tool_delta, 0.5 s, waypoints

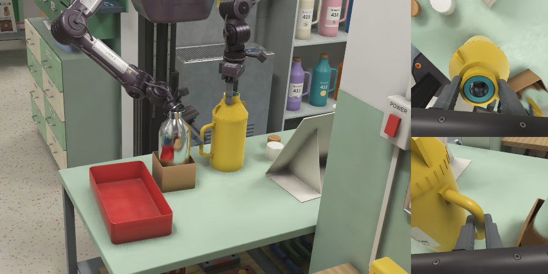R 32 812 1682, 70 55 -46, -56 1 -83, 13. L 120 677 1727, 0 100 0, -31 0 -95, 55. Base. Camera 924, 2 43 90, 100 -5 0

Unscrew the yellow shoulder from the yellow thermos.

R500500500500500499487 L500500501500500489481 B500500500
